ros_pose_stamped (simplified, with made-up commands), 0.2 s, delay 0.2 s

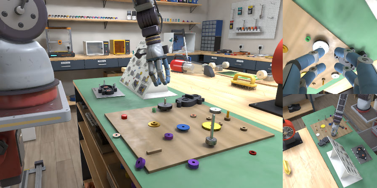R 693 140 116, 16 -19 -97, 75 67 -1, 19, tips 18 -17 147, 18 17 147, -18 17 147, -18 -17 146. Base. Camera 288 -566 289, 39 88 -27, 91 -41 0
pose: {position: {x: 0.6927, y: 0.1397, z: 0.1158}, orientation: {x: 0.404, y: 0.906, z: -0.057, w: 0.112}}
gripper: {position: 0.0185}
thumb: {thumb_x: 0.0183, thumb_y: -0.0173, thumb_z: 0.1470}
index: {index_x: 0.0184, index_y: 0.0172, index_z: 0.1469}
middle: {middle_x: -0.0184, middle_y: 0.0167, middle_z: 0.1466}
ring: {ring_x: -0.0184, ring_y: -0.0169, ring_z: 0.1465}
base: {forward: 0.0000, left: 0.0000, turn_left: 0.000}

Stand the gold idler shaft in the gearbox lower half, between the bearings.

pose: {position: {x: 0.7472, y: 0.0702, z: 0.1151}, orientation: {x: 0.150, y: 0.980, z: -0.022, w: 0.127}}
gripper: {position: 0.0186}
index: {index_x: 0.0184, index_y: 0.0171, index_z: 0.1469}
ring: {ring_x: -0.0184, ring_y: -0.0170, ring_z: 0.1464}
